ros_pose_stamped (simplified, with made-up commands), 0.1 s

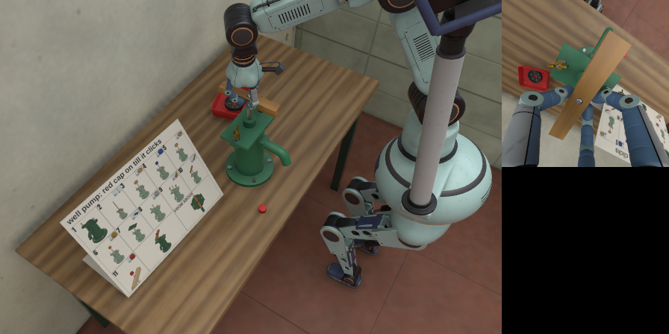R 398 260 1041, -1 -8 -100, 0 100 -8, 24, tips 0 -28 146, 12 10 143, -11 10 143. Base. Camera -79 982 1897, 32 -50 -80, -84 -54 0
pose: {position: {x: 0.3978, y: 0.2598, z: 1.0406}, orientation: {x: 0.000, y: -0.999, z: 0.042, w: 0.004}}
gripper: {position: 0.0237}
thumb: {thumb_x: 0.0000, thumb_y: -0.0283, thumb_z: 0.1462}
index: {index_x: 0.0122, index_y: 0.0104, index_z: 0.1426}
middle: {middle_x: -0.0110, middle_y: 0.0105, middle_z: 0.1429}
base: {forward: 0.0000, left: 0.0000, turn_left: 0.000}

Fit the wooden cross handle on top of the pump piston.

pose: {position: {x: 0.3978, y: 0.2598, z: 1.0349}, orientation: {x: 0.000, y: -0.999, z: 0.042, w: 0.004}}
gripper: {position: 0.0090}
thumb: {thumb_x: 0.0000, thumb_y: -0.0142, thumb_z: 0.1407}
index: {index_x: 0.0082, index_y: 0.0026, index_z: 0.1396}
middle: {middle_x: -0.0068, middle_y: 0.0007, middle_z: 0.1389}
